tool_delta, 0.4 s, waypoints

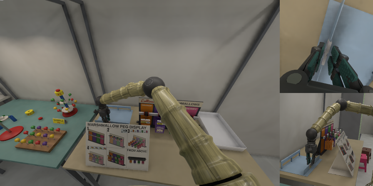R -315 701 597, 0 100 0, 11 0 99, 20. Base. Camera 759, 0 55 84, 100 0 0

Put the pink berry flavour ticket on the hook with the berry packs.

R500500509500500500500 B500500500
